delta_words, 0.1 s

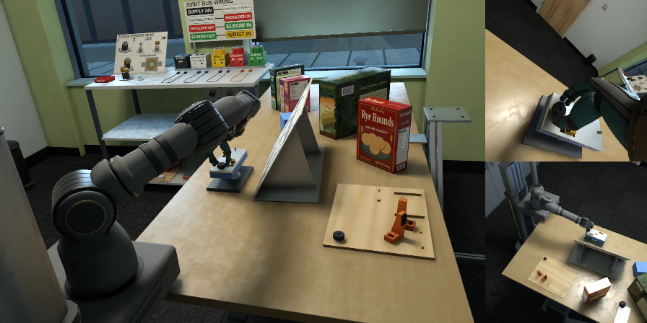R -111 490 1082, 1 100 1, -84 1 54, 30, tips 12 18 104, 20 61 105, 6 61 105. Base. Camera 586, -4 41 91, 100 9 0

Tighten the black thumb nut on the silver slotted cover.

R down 3 near 2 tipnear 1 ccw 10 tipleft 1 open 1t499500500m500500500 B500500500
